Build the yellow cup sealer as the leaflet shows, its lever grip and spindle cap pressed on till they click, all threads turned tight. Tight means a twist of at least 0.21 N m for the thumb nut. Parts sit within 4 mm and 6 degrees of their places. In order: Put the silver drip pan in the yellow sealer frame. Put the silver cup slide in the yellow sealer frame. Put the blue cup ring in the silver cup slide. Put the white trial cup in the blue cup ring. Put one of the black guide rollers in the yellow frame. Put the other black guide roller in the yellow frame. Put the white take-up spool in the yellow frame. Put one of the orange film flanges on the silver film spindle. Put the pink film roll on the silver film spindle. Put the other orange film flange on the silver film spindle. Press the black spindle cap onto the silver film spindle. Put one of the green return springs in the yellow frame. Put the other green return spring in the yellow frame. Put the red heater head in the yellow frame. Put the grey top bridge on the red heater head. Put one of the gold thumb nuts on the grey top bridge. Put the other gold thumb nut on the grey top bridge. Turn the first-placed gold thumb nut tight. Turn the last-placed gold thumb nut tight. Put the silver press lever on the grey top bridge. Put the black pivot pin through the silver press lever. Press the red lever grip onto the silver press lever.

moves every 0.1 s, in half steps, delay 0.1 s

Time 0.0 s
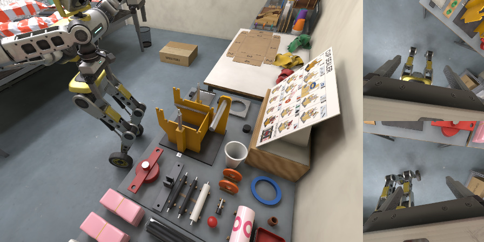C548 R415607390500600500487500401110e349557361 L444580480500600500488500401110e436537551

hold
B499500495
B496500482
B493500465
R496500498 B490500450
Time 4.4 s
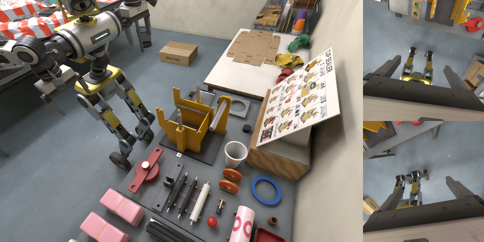C548 R396608372511598515442519420110e318561362 L450580439500600500451500413110e469538507

R566482545551536474500e503534486
R576470545561542473500
R584456543569548477500
R592440536579552481500
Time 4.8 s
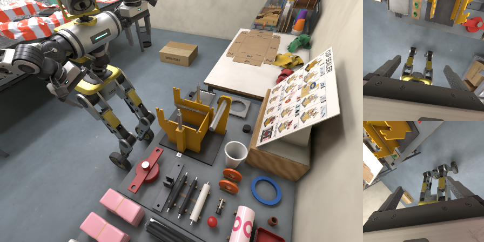C548 R408604380533585541432551448110e318567360 L450580439500600500451500413110e469537507

R595424522589554482500
R596412502600556488500
R595404482608556493500
R590404460616554501500
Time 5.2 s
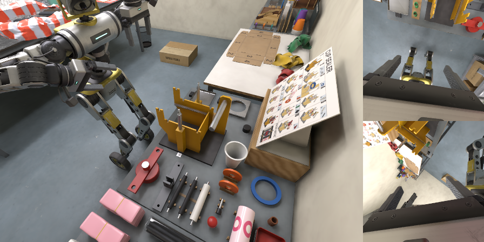C548 R430586385566537565433568529110e324580355 L450580439500600500451500413110e469537507

R585408438620550507500e527550485
R577414425623544511500e529542487
R567422417621540513500e528528489
R556434414621534513500e528520491
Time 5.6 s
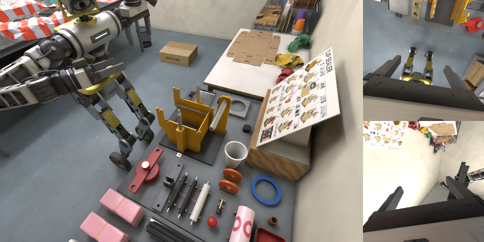C548 R447567371587489548452508588110e330589352 L450580439500600500451500413110e469538507

R546448414621530513500e524518493
R540464414623524515500
R535482416625522513500
R531502423625520513500
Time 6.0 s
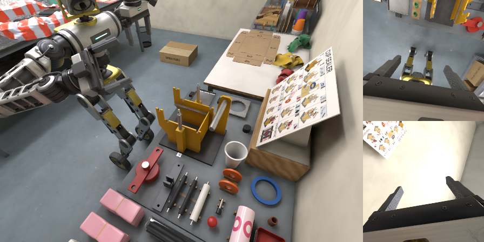C548 R456558355595473515471437572110e334591351 L450580439500600500451500413110e469537507

R525524433623518513500e528508493
R522538445619518513500e530502493
R518552457617520513500e530500493
R513566469613524515500e528498493
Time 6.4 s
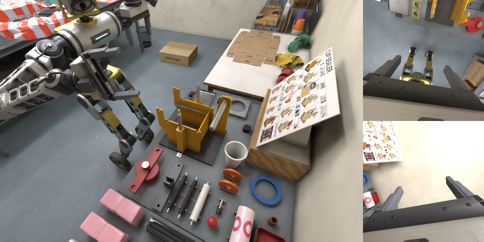C548 R463563340597489478486402486110e342593349 L450580439500600500451500413110e469538507

R501576476605528518500e528498495
R489582478593532522500e520492495
R477586477583534527500e514486495
R463586478573536531500e514486497
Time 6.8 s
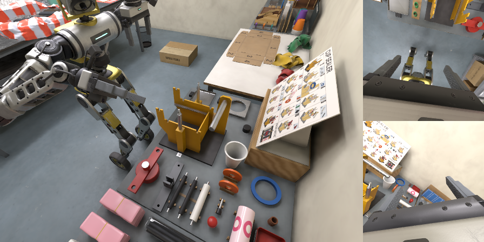C548 R462580335589526462487435425110e347591348 L450580439500600500451500413110e469538507

R451582482566536535500e510484498
R441574486558536536500e506480498
R436564493552534536500e502482498
R434552499545530534500e498482498
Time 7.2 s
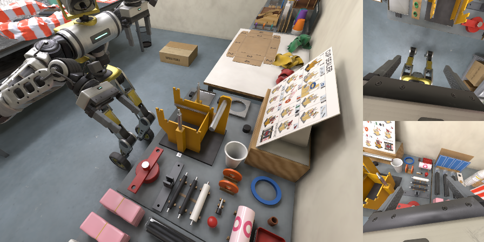C548 R451597331567564463476471407110e348588348 L450580439500600500451500413110e469537507

R436542505539526532500e500482498
R440532511535522529500
R447524514531518527500
R453518514525516523500
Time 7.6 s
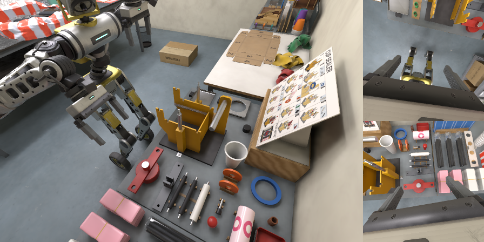C548 R438605333544586474463491408110e347585347 L450580439500600500451500413110e469538507

R461512514521514519500e500488498
R466508511517510515500
R474504509512506511500
R484504507508504508500
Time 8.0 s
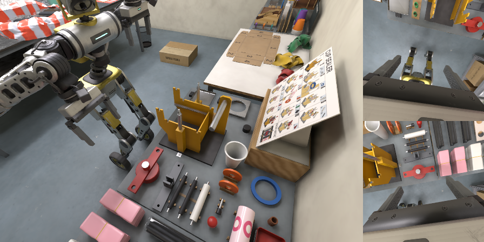C548 R430607335530594484455499411110e347583348 L450580439500600500451500413110e469537507

hold
R500500500500500502500
R500500500
hold
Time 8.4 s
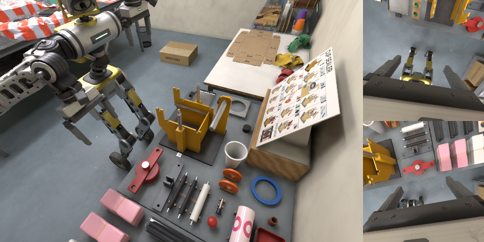C548 R429607336528595486454500411110e347583347 L450580439500600500451500413110e469537507

hold
hold
L496500498498498502500
L490502494496496506500
L482502489493494512500
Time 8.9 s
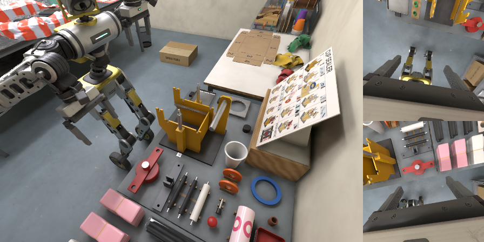C548 R429608336527595486454500411110e347583347 L449580438498600499453498412110e469538507

L473502483489490518500
L465500481487486525500
L459498478485482531500e510512510
L453492472484478537500e510512512
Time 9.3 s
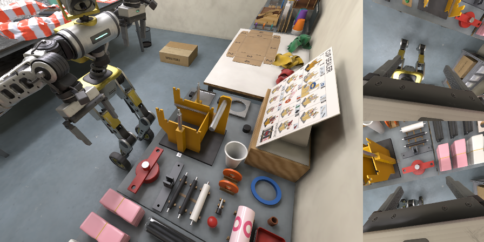C548 R429608336527595486454500411110e347583347 L442580434481598488463482409110e471540509

L447484470484474541500e513516513
L445474468484470549500e515520513
L443464466484466555500
L444452464487462563500
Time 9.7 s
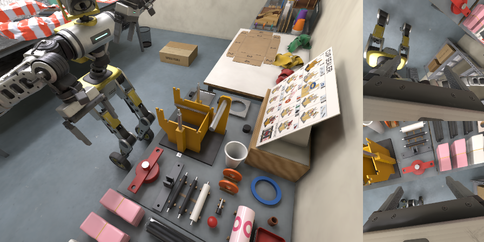C548 R428608336527595486454500411110e347584347 L432576428458586473489465407110e473543511

L450438464491458568500
L460426464495456576500
L473412465497456582500e517530523
L491404466502456588500
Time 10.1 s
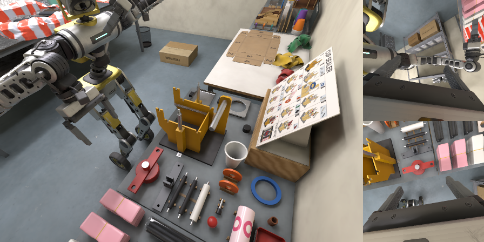C548 R429608336527595486454500411110e347584347 L421560419430549448543470415110e478551516

L511398468506454594500
L533398471510454600500
L557402476512456606500
L581412479517460609500
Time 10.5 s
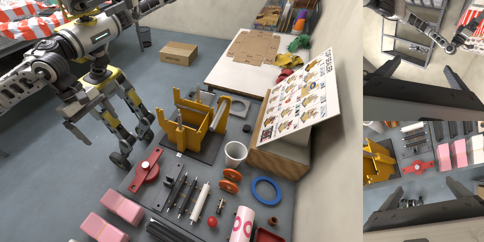C548 R429608336528595486454500411110e347584347 L428538413434502425573520435110e481558521

L603426484519462613500
L622446489519462617500
L636472496519464617500
L644498504519466617500
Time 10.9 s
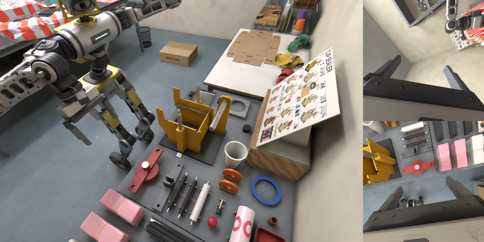C548 R429608336528595486454500411110e347584347 L449527411465472411549576457110e483564526

L647524514517466617500
L643552522517464617500e501538532
L635576532515464615500e497530532
L620594541515462609500e497532532
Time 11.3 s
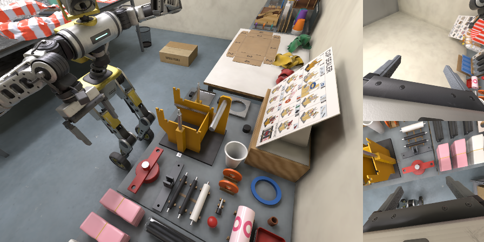C548 R429608336527595486454500411110e347584347 L483536416520478404470592473110e483574535

L604612552514460605500e495528530
L587624560514458599500e493524532
L567628569514458593500e493528528
L545630574516456587500
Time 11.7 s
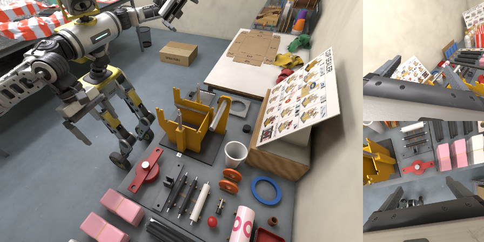C548 R429607336528595486454500411110e347583347 L502562429551515415423552463110e482580542

L527626579515456579500
L514620584517456571500
L502610586519456565500e491516524
L490598587520458557500e493518516
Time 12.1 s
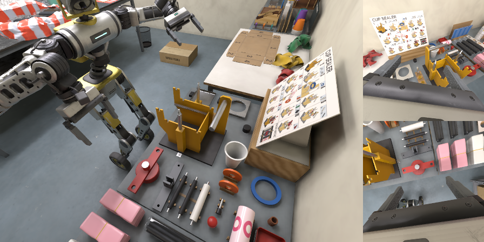C548 R429608336527595486454500411110e347583347 L505588446556554437421514441110e480584548

Re500502498 L481586583520462551500
L477572579520464543500e491508520
L475560573520466537500e493508516
L475552565519470531500e495510512
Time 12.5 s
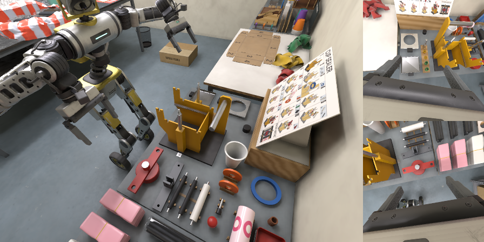C548 R429607336528595486454500411110e347583347 L501602461549576458435500424110e478586551

L476540557517476525500e495508512
L478532549515480519500e496508506
L482522539511484516500
L487514529508488512500
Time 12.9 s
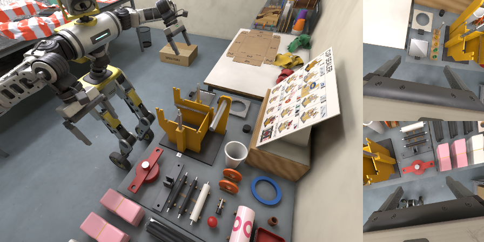C548 R429608336527595486454500411110e347584347 L496611473540588475450499414110e477588554

L491508518506492506500
L494506508
hold
hold
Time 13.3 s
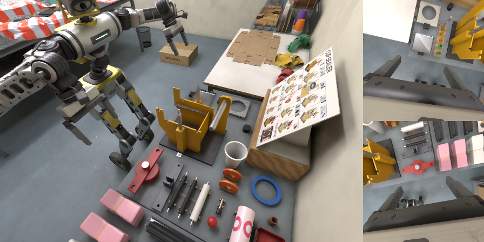C548 R429607336528595486454500411110e347584347 L494612477538590480454500411110e476588555

L502500500500500502500
hold
R500504500 L500502500500500500500
R500514500e498508500 L500512500e500516498
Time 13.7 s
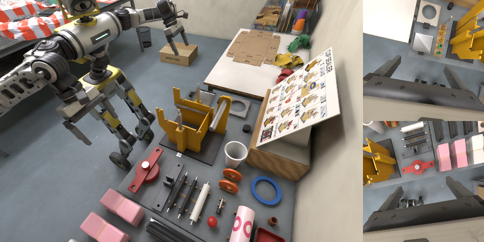C548 R429608336528595486454500411110e347584347 L494612477537591480454500411110e476588555

R500528500e498522500 L500528500e500530498
R500542500e498534500 L500542500e500540500
R500552500e498544500 L500552500e498546502
R500544500e498542500 L500544500e500542502
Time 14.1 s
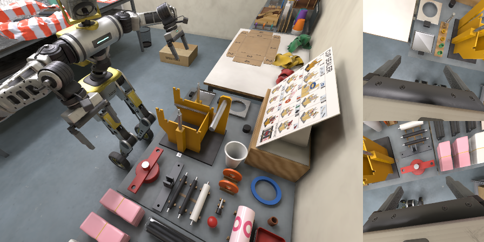C548 R429616336527595486454500411110e347591348 L494621477537591481454500411110e476596555

R500540500e500542500 L500542500e500540500
R500542500e500544500 L500544500e500544500
R500544500e500544500 L500544500e500544500
R500544500e500542500 L500542500e500542500
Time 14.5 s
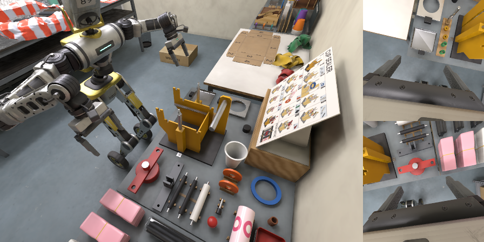C548 R429625336527595486454500411110e346600348 L494630477537591480454500411110e476605555

R500544500e500544500 L500542500e500542500
R500542500e502544500 L500542500e500544500
R500538500e500540500 L500540500e500540500
R500538500e500538500 L500538500e500538500
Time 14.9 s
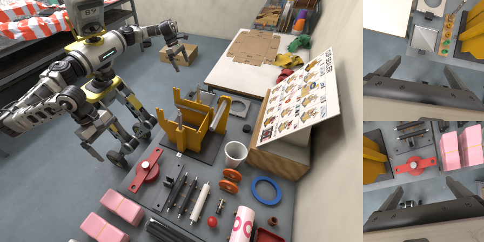C548 R429635336527595486454500411110e346609348 L494639477537591480454500411110e476614555

R500532500e502538500 L500532500e502536498
R500520500e504530500 L500520500e502528498
Le502512496
L500500500
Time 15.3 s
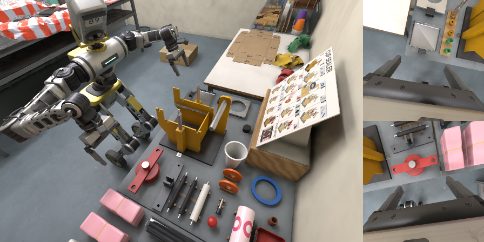C548 R429639336527595486454500411110e347615347 L494644477537591480454500411110e476620555

hold
R500502500
hold
R502500504500498500500 L502510500
R506494512500488502500 L508532496500500498500
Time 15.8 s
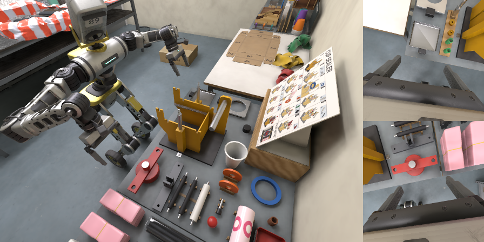C548 R429639336528595486455500411110e347615347 L494644477537591480454500411110e476620555

R513486523502476502500 L514558493
R519478535502462502500 L520580491498500498500
R528470547502448502500 L526594489496500496500
R537462561502434502500 L525600487498500496500
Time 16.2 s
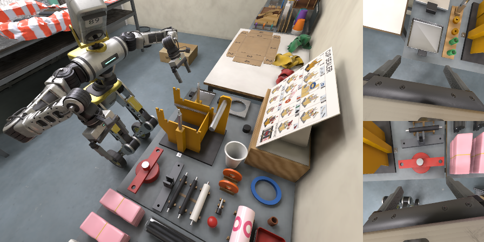C548 R433634343529596495480500402110e352614347 L498660475539590479454500411110e474626556

R541458570504426498500 L524594489498500496460
R541454574504422494500 L520578491498500496460
R539456570502426492500e554486504 L514554493498500496460
R534462559502436490500e542488504 L506526496498500498489
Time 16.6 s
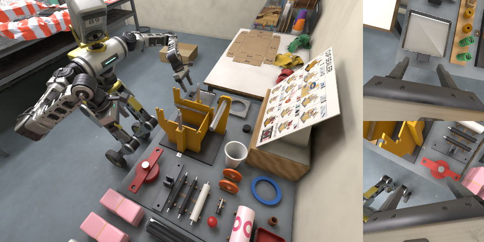C548 R441625358530595513535502406110e364612347 L503677473542588478454500411062e473632556

R526472547502450492500e534492505 L500508498500500500500
R519480533502464492500e528492505 L500500500
R513486521502478494500
R506494510
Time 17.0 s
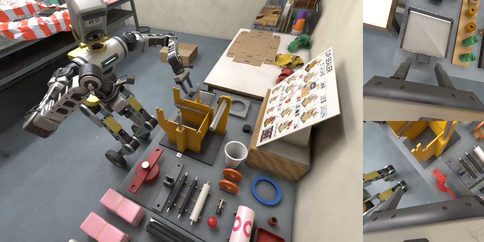C548 R446620366530593523560500420110e370610348 L503678472542588478454500411060e473633556

R502498504500498500500
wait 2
R500500498
hold
L502506500
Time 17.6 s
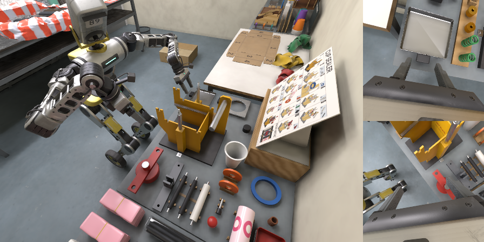C548 R446620367529593523561500421110e371610348 L503678472542588478454500411060e473633556

L508518498e500500498
L512528496e502502494
L514530493
L514528493
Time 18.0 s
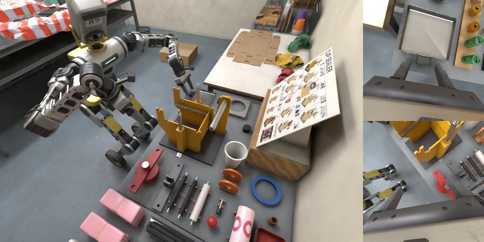C548 R446620367529593523561500421110e371610348 L505683472541588479454500411060e473634555

L512522494
L508518496
hold
hold
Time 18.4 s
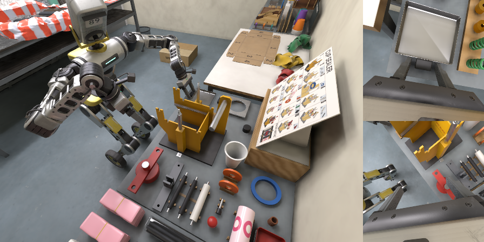C548 R446620367529593523561500421110e371610348 L507686471542588478454500411060e474635554

L500500500500500500460
L500500500500500500460
L500500500500500500460
L500500500500500500490
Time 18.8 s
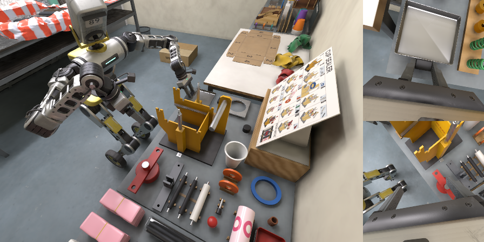C548 R446620367529593523561500421110e371610348 L507686471542588478454500411039e474635554

L500500500500500500490
L500500500500500500490
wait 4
L496478498
L490456494
L471444485
L449444474498500500500
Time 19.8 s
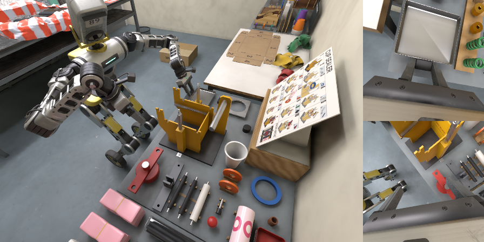C548 R446620367529593523561500421110e371610348 L505681470541589479454500411039e475634553

L429450467
L414456462
L406466460
L402476460e523508425
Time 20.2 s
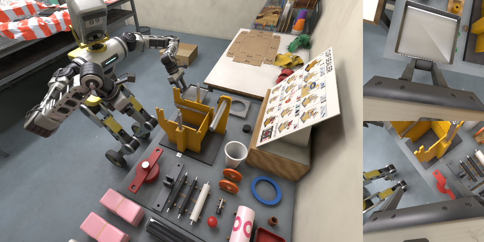C548 R446620367529593523561500421110e371610348 L489670463541588478454499411039e479635543

L400486460e520508413
L402492456e520492401
L404502452e520472393
L408510448e513460383
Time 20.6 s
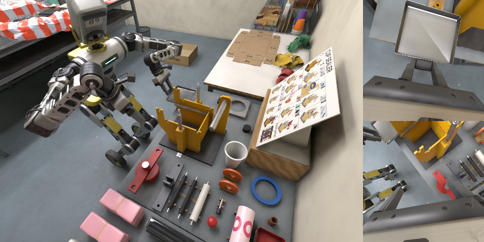C548 R446620367529593523561500421110e370610348 L468668453542588478454500411039e483633522

L413518440e501454374
L423524431e489454374
L435530421e477458381
L448534414e468480395
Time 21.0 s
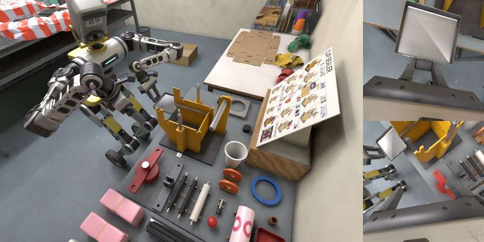C548 R446620367529593523561500421110e371610348 L450672440542588479454500411039e482623495

L466534407e462506414
L482534407e461518430
L497526422
L506518444
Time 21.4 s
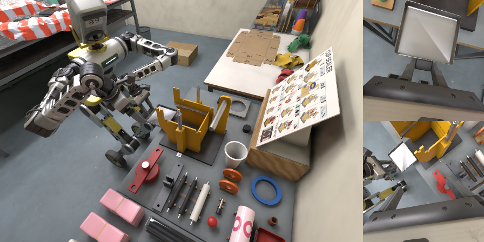C548 R446620367529593523561500421110e371610348 L444680421542588479455500411039e474625480

L507508470
L504502490
hold
hold
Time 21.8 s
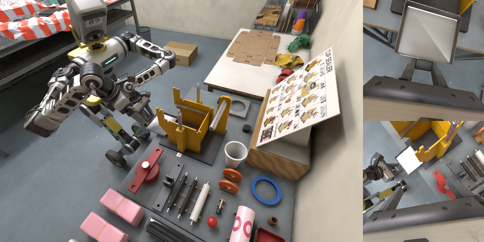C548 R446620367529593523561500421110e371610348 L445681415541588478454499411039e473626478

hold
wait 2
L510502494
L521506487500498498500
L535506483
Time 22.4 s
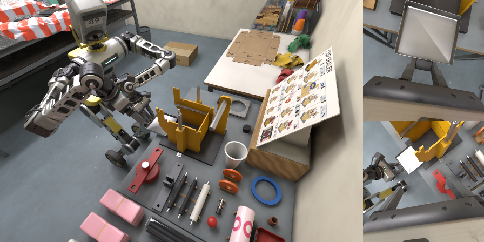C548 R446620367529593523561500421110e370610348 L447682414541588478455500411039e473626479

L547504476498500500500
L561502467498500500500
L573502463e504490504
L578500459e504488504
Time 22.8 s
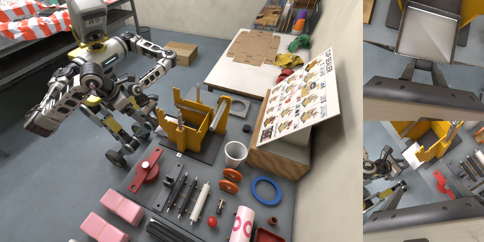C548 R446620367529593523561500421110e370610348 L460683408541588478455499411039e474626480

L582498457e500494498
L578498459e498496496
L570500461e494498488
L553500470e494496488
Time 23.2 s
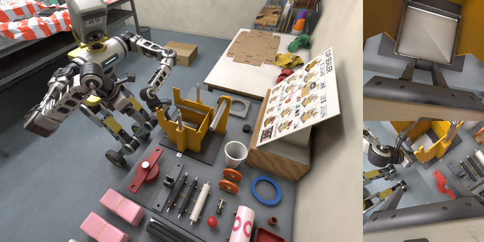C548 R446620367529593523561500421110e370610348 L476683399541588478455499411039e474625479

L535500481e496500494
L525500487
L520502489
L512502494
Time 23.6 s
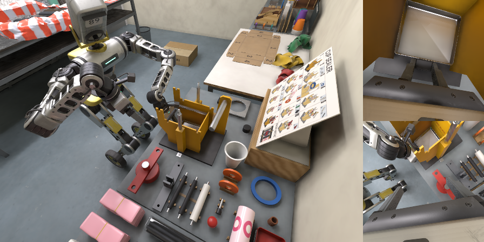C548 R446620367529593523561500421110e371610348 L483683396542588478455499411039e473625478

hold
hold
L502502498498500500519
hold
hold
